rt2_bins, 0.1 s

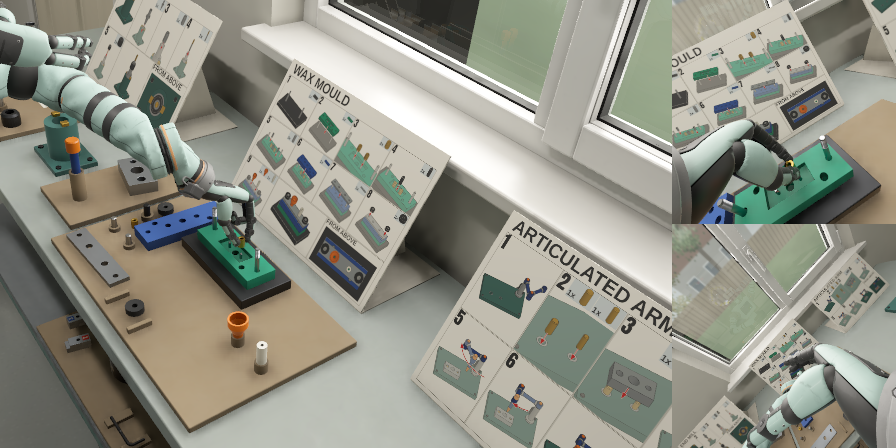R 352 101 501, 20 96 -18, 88 -26 -40, 81, tips 13 -10 103, 18 89 104, 3 90 105. L 605 209 86, 13 -32 -94, -92 -38 0, 1, tips 13 -30 104, 13 -50 106, 5 -37 58. Camera 419 -736 827, 28 76 -59, 95 -29 9

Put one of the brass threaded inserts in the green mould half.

0 128 128 128 128 128 128 0 128 128 128 128 128 128 128 128 128 128 128 128 128 128 128 255 128 128 128 128 128 128 128 128 128
